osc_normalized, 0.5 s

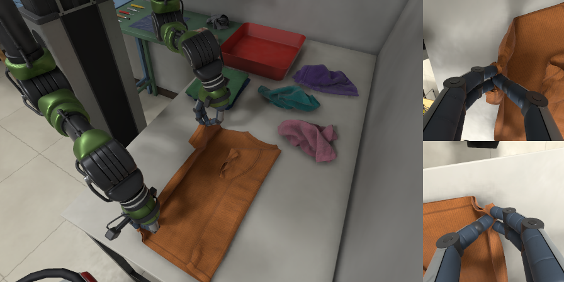R 437 -275 47, -23 -4 -97, -97 -11 24, 0, tips 0 -9 145, 12 4 147, -12 5 147. L 373 61 107, -24 -4 -97, 96 11 -24, 0, tips 0 7 146, 12 -4 148, -12 -5 147. Base. Camera 734 -367 659, -41 51 -76, 78 62 0

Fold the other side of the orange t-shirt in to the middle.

[0.092, 0.015, 0.021, -0.039, 0.174, 0.000, 1.00, 0.000, 0.000, 0.000, 0.000, 0.000, 0.000, 0.000, 0.000, 0.000, 0.330, 0.040, 0.045, -0.032, 0.188, 0.001, 1.00, 0.000, 0.000, 0.000, 0.000, 0.000, 0.000, 0.000, 0.000, 0.000, 0.000, 0.000, 0.000]
